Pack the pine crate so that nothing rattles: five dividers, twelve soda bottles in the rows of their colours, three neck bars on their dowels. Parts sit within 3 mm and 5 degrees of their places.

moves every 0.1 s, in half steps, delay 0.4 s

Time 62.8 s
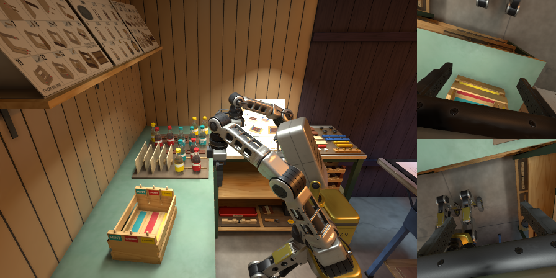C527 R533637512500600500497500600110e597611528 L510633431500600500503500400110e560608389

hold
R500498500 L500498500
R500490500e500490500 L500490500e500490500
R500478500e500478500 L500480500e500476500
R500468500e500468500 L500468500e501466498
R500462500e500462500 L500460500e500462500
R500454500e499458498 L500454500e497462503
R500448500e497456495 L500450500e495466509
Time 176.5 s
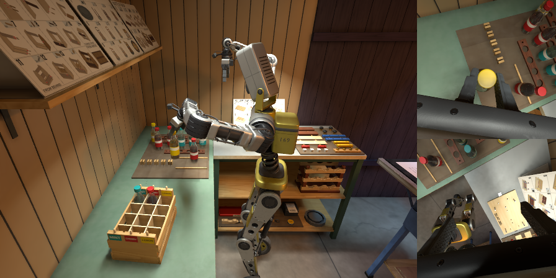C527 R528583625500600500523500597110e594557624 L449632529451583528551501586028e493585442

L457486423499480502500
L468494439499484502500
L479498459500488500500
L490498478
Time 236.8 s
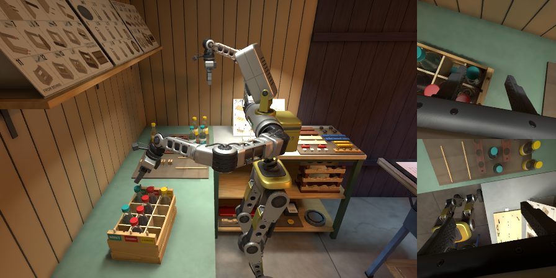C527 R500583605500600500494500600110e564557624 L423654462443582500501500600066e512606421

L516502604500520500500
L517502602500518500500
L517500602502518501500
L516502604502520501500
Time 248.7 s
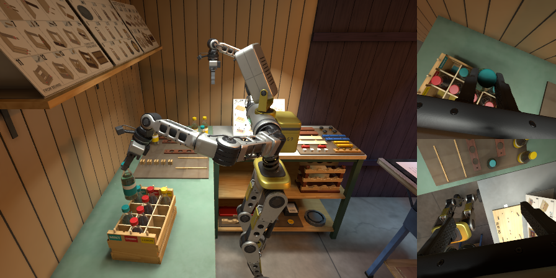C527 R507584610500600500501500600110e571557625 L418629435444583490483500599028e515599415

L501562502
L500574500
L500580500
L502566501
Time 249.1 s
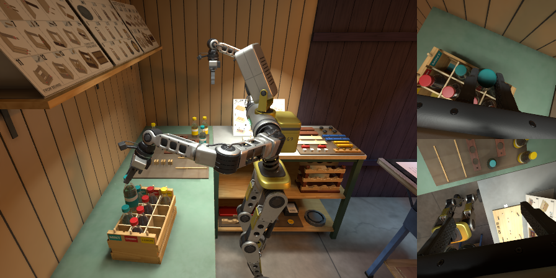C527 R507584610500600500501500600110e571557625 L418644435444583490483500599028e516605413

L502546501e500512500
L502528501e500506500
L502516501e500506500
hold
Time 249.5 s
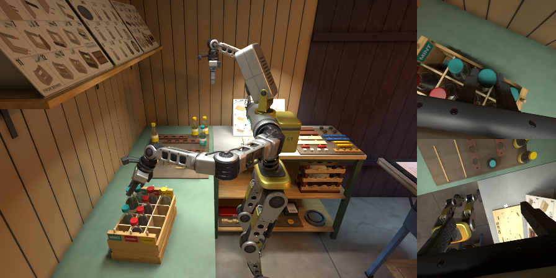C527 R507584610500600500501500600110e571557625 L418661435445583490483500599028e515611413

hold
L500500500500500500510
L500500500500500500509
hold
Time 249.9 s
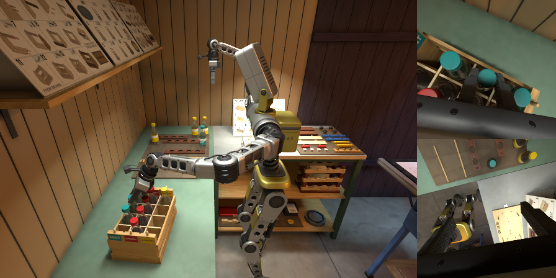C527 R507584610500600500501500600110e571557625 L418667435444583490483500599028e515612413

hold
L500498500
L500476500
L501450504
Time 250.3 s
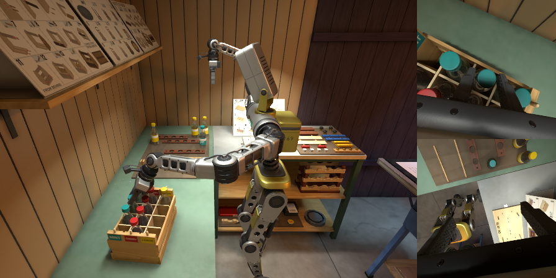C527 R507584610500600500501500600110e571557625 L418667435444583490483500599037e515612413

L508438523500504500500
L513442549500510500529
L518466576500516500500e496482507
L520490597500520500500e490486514
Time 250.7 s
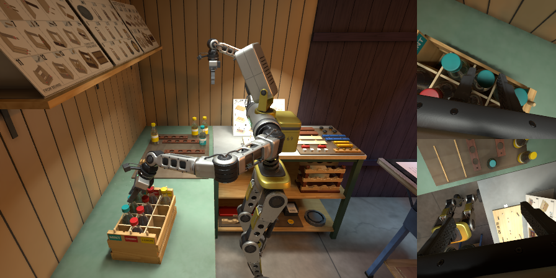C527 R507584610500600500501500600110e571557625 L418661435444583490483500599037e515610413

L522500604500522500500e484492518
L524502605500522500500e481494522
L527504603500520500500
L525502603500520500500
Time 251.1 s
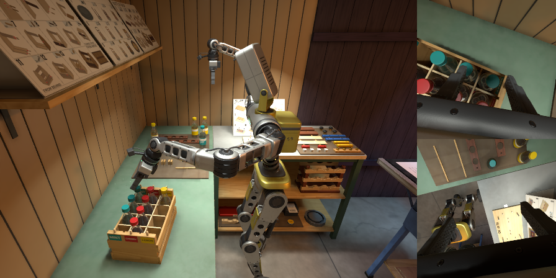C527 R507584610500600500501500600110e571558625 L422653451443582497494500600066e514606414

L525502603501522498500
L524502605501522498500
L524502605500520500500
L524502605502520501500e472496548
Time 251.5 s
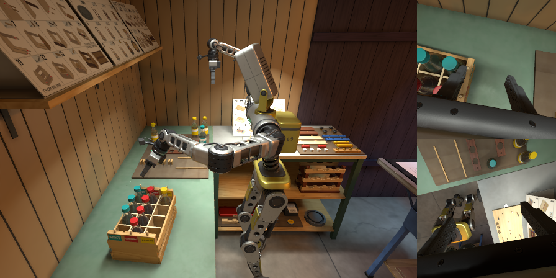C527 R507584610500600500501500600110e571557625 L428654474443582506511501599066e509605420

L525502603502522501500e473496551
L525502603500522500500e474498555
L527502603500522500500e475500559
L527502603500520500500e479498560
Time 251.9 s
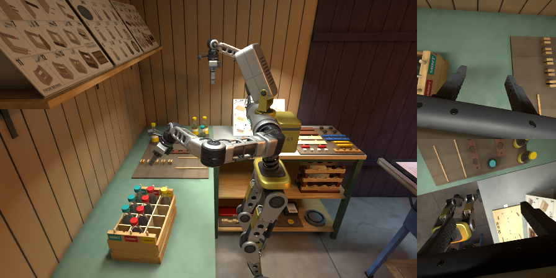C527 R507584610500600500501500600110e571557625 L433654498446583515526500596066e503605430

L525502603500520500500e479502567
L525500601500522500500e483502566
L526502599502522501500e488500565
L524502592502518501500e490504564
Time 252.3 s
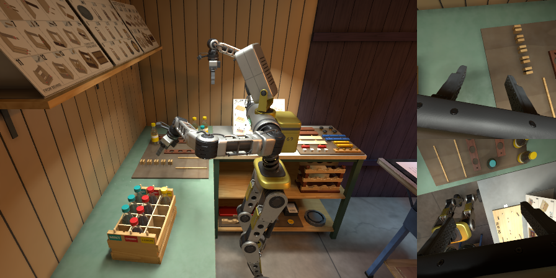C527 R507584610500600500501500600110e571558625 L439655521449583523542500591066e498605443

L519500572500514500500
L513500549500510500500
L506500524500506500500
L502500509
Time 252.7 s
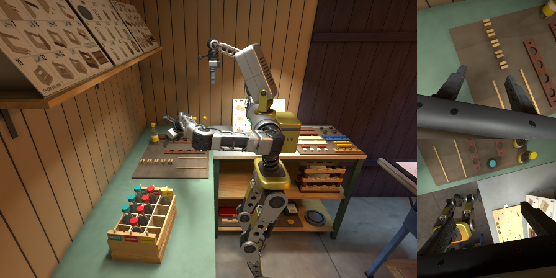C527 R507583610500600500501500600110e571557625 L444655543453582531555500583066e494605458

L500500500
hold
hold
hold
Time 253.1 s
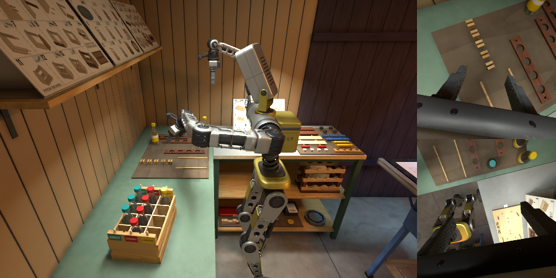C527 R507584610500600500501500600110e571557625 L446655550455583533560500580066e494606463

B500500497
B500500488
B500500475
R501500502 L501500502 B500500462
L501500504 B500500451
B500500442
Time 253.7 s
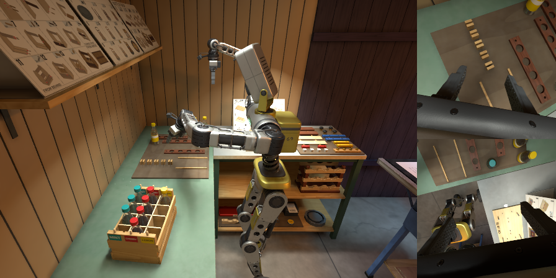C527 R508583611500600500502500600110e573557625 L446655552455583534561500579066e493606464

R502500501 B500500435
B500500430
R502500501 L502500501 B500500427
B500500427
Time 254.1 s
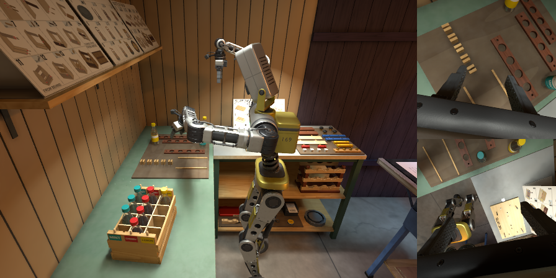C527 R522584621500600500517500599110e588557625 L452655571461583540572500570066e486606478

B500500429
B500500434
B500500441
B500500450
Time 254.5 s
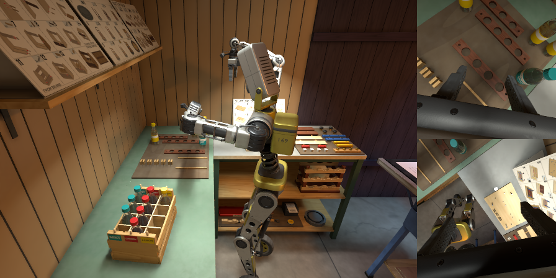C527 R546584632500600500538500592110e611558621 L467655599470583548585500552066e479606500

B500500461
R498500499 L498498499 B500500473
B500500486
R496500499 L497500497
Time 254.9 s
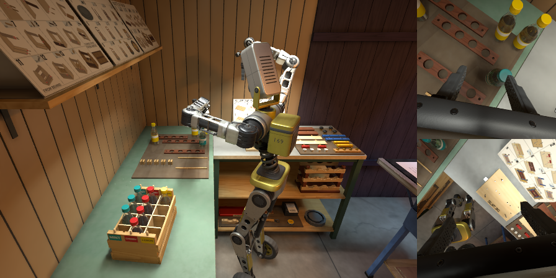C527 R567584636500600500555500584110e629558614 L483655618480583552593500536066e477606520

hold
hold
hold
hold
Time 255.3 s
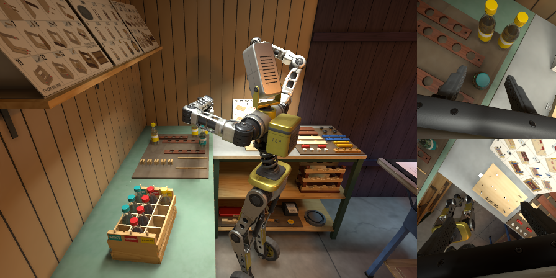C527 R573584637500600500559500581110e634557611 L488655623483583554595500531066e477606525

L502518501500500500482
L502536501500502500500
L502546501
L502548501
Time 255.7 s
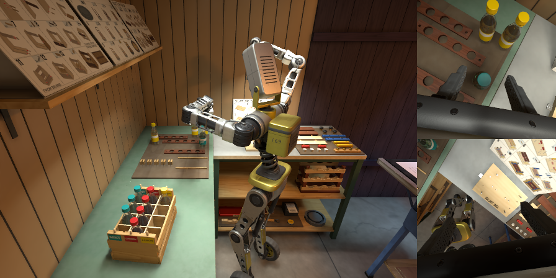C527 R573584637500600500559500581110e634557611 L488655623483583554595500531066e477606525

L502540501
L500528500
L500514500
hold
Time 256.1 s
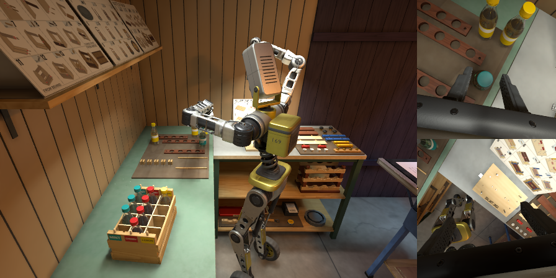C527 R573584637500600500559500581110e634557611 L489664623483583554595500530048e477611525

hold
L500498500500500500460
L500500500500500500460
L500500500500500500467
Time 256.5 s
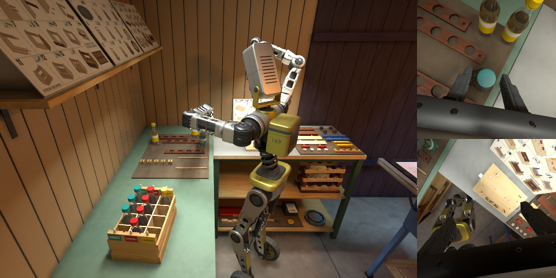C527 R573584637500600500559500581110e634557611 L489668623483583554595500530048e477613525

hold
L500496500
L500474500
L498444499
